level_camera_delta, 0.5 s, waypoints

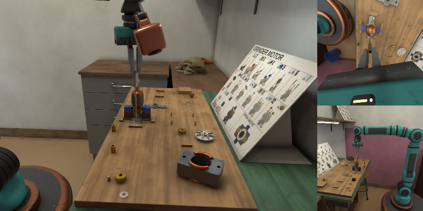R -68 148 662, 0 100 1, 95 0 31, 11. Camera 357, 1 38 93, 100 -2 0

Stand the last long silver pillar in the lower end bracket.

R499572500500500500490
